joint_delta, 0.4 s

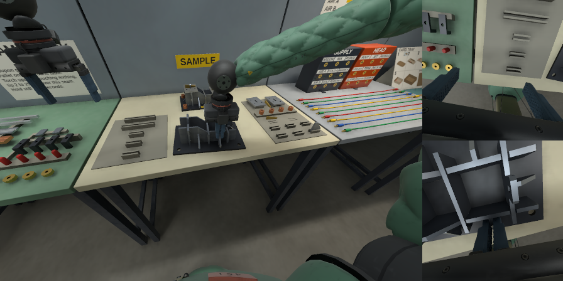R joints 130 40 -123 132 -70 67 82, 545 -108 49, 0 0 -100, -3 -100 0, 5. L joints 143 62 -121 124 -62 92 53, 572 312 213, 0 0 -100, -4 -100 0, 110. Torso joints 478. Camera 142 -11 390, 73 -12 -67, -16 -99 0

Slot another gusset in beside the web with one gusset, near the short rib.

R495498497502492496505495
